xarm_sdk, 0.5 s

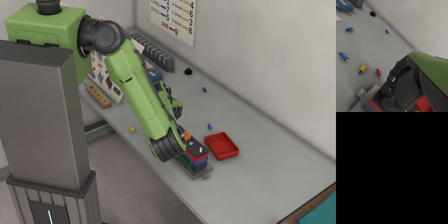R 311 -302 126, 1 0 -100, 90 -43 1, 33, tips 15 21 124, 24 70 125, 5 70 125, -10 43 56. Base. Camera -887 -542 1085, 78 16 -60, 22 -98 2
arm.set_servo_cartesian([311.0, -301.5, 125.6, 179.6, -0.1, 64.8])
arm.set_gripper_position(295)
arm.move_thumb(15.4, 21.4, 124.3)
arm.move_index(24.0, 69.8, 125.1)
arm.move_middle(5.5, 69.5, 124.9)
arm.move_ring(-9.9, 42.9, 55.9)
base.move(0.0, 0.0, 0.0)

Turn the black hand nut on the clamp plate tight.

arm.set_servo_cartesian([311.3, -301.7, 125.7, 179.5, -0.1, 64.7])
arm.set_gripper_position(459)
arm.move_thumb(15.3, 13.4, 124.3)
arm.move_index(24.0, 79.8, 125.1)
arm.move_middle(6.5, 79.5, 125.0)
arm.move_ring(-9.8, 39.9, 65.3)
base.move(-0.1, 0.0, 0.0)
